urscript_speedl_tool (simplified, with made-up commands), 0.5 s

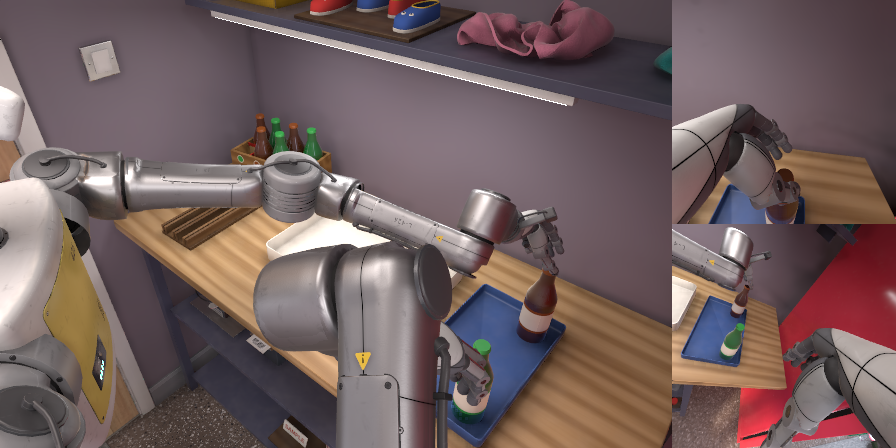R 73 479 323, 0 100 0, 94 0 35, 104, tips 9 -10 133, 25 112 135, 7 113 135, -11 113 131. L 403 624 715, 58 79 -18, -33 2 -94, 40, tips 14 -23 134, 26 -79 136, 6 -79 136, -11 -44 71. Base. Camera 1694, -1 60 80, 100 2 0

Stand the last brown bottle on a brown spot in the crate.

right: speedl(in_tool([0.000, 0.000, 0.000, 0.00, 0.00, 0.00]), a=5)
right: rq_move(0)
right: set_thumb([0.000, 0.000, 0.000])
right: set_index([0.000, 0.000, 0.000])
right: set_middle([0.000, 0.000, 0.000])
right: set_ring([0.000, 0.000, 0.000])
left: speedl(in_tool([-0.049, 0.003, 0.065, 0.01, 0.02, 0.01]), a=5)
left: rq_move(184)
left: set_thumb([0.001, -0.010, 0.000])
left: set_index([0.000, 0.012, 0.000])
left: set_middle([0.000, 0.010, 0.000])
left: set_ring([0.000, 0.000, 0.000])
set_base([0.000, 0.000, 0.000])
